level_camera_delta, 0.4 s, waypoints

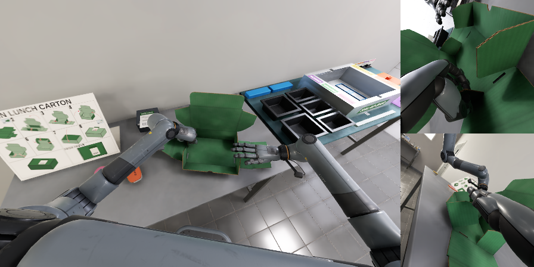R 214 598 303, -55 83 7, -83 -55 10, 28, tips 57 104 74, 33 142 97, 6 153 101, -22 144 97. L -56 609 426, 1 94 35, -100 0 2, 0, tips 16 -35 107, 24 -49 108, 6 -46 61, -14 -43 56. Base. Head 8 52. Camera 1447, 0 79 62, 100 0 0

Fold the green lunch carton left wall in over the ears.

R500530504500499502501t500501500i500500500m500499501r500500500 L498510500498500500500t503490496i499506496m500501503r500500500 B500500500
